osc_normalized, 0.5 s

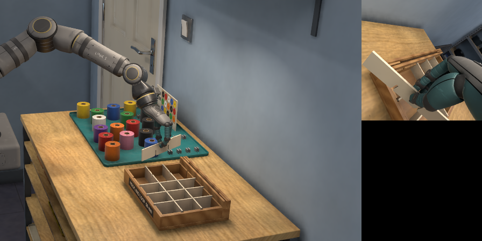R 566 -225 113, 2 -5 -100, 38 -92 5, 0, tips 13 32 104, 18 44 105, 4 46 105. Base. Camera -74 -1741 803, 39 85 -35, 92 -39 7

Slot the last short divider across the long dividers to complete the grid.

[-0.148, -0.323, -0.047, -0.005, 0.004, -0.490, 1.00, 0.000, 0.000, 0.000, 0.000, 0.000, 0.000, 0.000, 0.000, 0.000, 0.000, 0.000, 0.000]
